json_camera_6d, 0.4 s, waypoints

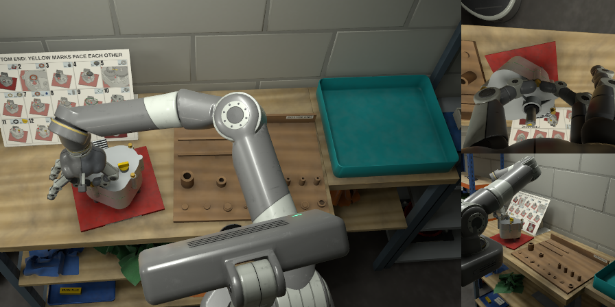R -379 83 1451, -5 54 84, -99 4 -9, 4, tips 0 -15 157, 30 105 171, 0 12 159, -30 106 170. Base. Camera 1441, 4 -54 -84
{"arm": {"position": [-0.379, 0.083, 1.451], "rotation": [0.086, 0.840, -0.536, -0.995, 0.044, -0.089], "gripper": 0.004, "thumb": [0.000, -0.015, 0.157], "index": [0.030, 0.105, 0.171], "middle": [0.000, 0.012, 0.159], "ring": [-0.030, 0.106, 0.170]}, "base": [0.000, 0.000, 0.000]}

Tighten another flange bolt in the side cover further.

{"arm": {"position": [-0.378, 0.088, 1.458], "rotation": [-0.170, 0.822, -0.544, -0.985, -0.166, 0.057], "gripper": 0.000, "thumb": [0.000, -0.001, 0.149], "index": [0.030, 0.103, 0.172], "middle": [0.000, -0.011, 0.146], "ring": [-0.030, 0.103, 0.172]}, "base": [0.000, 0.000, 0.000]}
